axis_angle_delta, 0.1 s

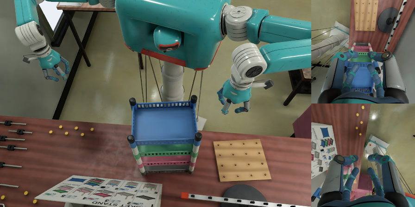R 403 -331 414, 0 15 -99, -95 32 5, 35, tips 0 -24 123, 24 0 123, 0 24 123, -24 0 123. L 330 342 491, 0 0 -100, 29 96 0, 34, tips 0 24 123, 23 0 123, 0 -23 123, -24 0 123. Base. Camera 788 326 1168, -46 -27 -85, -42 91 -6

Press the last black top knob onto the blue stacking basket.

done
